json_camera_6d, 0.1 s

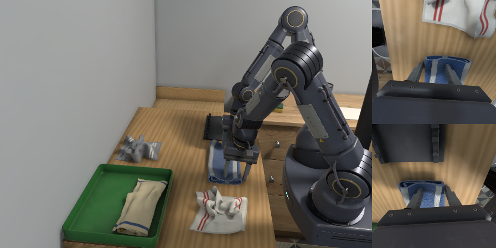R 182 89 1343, -15 93 33, 99 16 0, 57. L 171 179 1169, -14 88 46, -99 -16 1, 57. Base. Camera 706, 2 -89 -46
{"right": {"position": [0.182, 0.089, 1.343], "rotation": [0.053, -0.327, 0.944, 0.988, 0.156, -0.002], "gripper": 0.057}, "left": {"position": [0.171, 0.179, 1.169], "rotation": [-0.081, 0.451, -0.889, -0.987, -0.158, 0.010], "gripper": 0.057}, "base": [0.000, 0.000, 0.000]}

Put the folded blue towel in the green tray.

{"right": {"position": [0.180, 0.090, 1.344], "rotation": [0.053, -0.323, 0.945, 0.987, 0.162, 0.000], "gripper": 0.055}, "left": {"position": [0.169, 0.179, 1.169], "rotation": [-0.072, 0.451, -0.889, -0.987, -0.158, 0.000], "gripper": 0.054}, "base": [0.000, 0.000, 0.000]}
